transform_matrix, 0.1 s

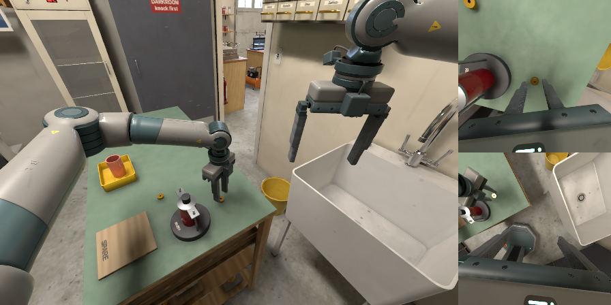R 488 -189 1180, 0 0 -100, 0 -100 0, 128. L 593 70 904, 0 0 -100, 88 -48 0, 42. Base. Camera 143 5 1440, 80 6 -60, 7 -100 0
right matrix: 1.000 -0.001 -0.002 0.488 -0.001 -1.000 0.001 -0.189 -0.002 -0.001 -1.000 1.180; gripper: 0.128
left matrix: 0.478 0.878 -0.004 0.593 0.878 -0.478 -0.002 0.070 -0.004 -0.003 -1.000 0.904; gripper: 0.042
base: 0.000 0.000 0.000

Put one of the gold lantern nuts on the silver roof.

right matrix: 1.000 0.000 -0.002 0.488 0.000 -1.000 0.000 -0.189 -0.002 0.000 -1.000 1.180
left matrix: 0.478 0.878 -0.003 0.594 0.878 -0.478 -0.002 0.070 -0.003 -0.001 -1.000 0.883
